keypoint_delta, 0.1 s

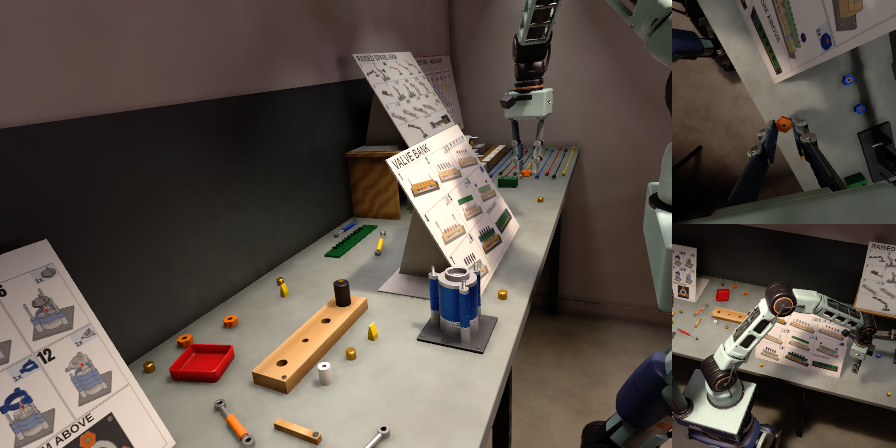R 453 265 1103, 0 100 1, -76 -1 65, 25. Base. Camera 411, -4 31 95, 99 12 0

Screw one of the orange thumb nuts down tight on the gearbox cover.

R521490489481500515519500482 B500500500
